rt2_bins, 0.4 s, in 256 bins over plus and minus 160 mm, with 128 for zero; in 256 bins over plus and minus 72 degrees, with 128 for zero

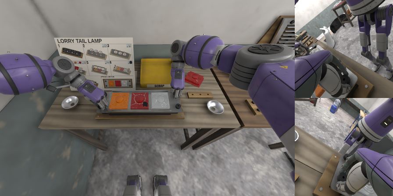R 470 -156 58, 0 1 -100, -100 8 0, 18, tips 17 30 124, 23 64 125, 7 63 125, -10 41 59. L 388 237 58, -1 0 -100, 38 93 0, 18, tips 14 -30 124, 23 -64 125, 6 -63 124, -10 -41 59. Base. Head 0 54. Camera 112 0 513, 58 0 -81, 0 -100 0

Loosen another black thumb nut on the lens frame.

0 128 128 128 128 128 199 245 128 128 128 128 128 128 128 128 128 128 129 127 128 129 128 128 128 200 245 128 128 128 128 128 128 128 128 128 128 127 127 128 128 128 128 128
